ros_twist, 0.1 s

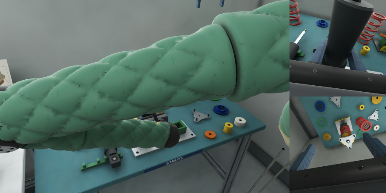R 742 7 565, 0 0 -100, 0 100 0, 110. L 553 373 168, 96 10 -26, 10 -99 0, 45. Camera -136 605 744, 79 -27 -55, -31 -95 2

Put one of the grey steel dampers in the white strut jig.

right_twist: {linear: {x: 0.000, y: 0.000, z: 0.000}, angular: {x: 0.00, y: 0.00, z: 0.00}}
right_gripper: {position: 0.110}
left_twist: {linear: {x: -0.001, y: -0.002, z: -0.024}, angular: {x: 0.01, y: -0.02, z: -0.04}}
left_gripper: {position: 0.035}
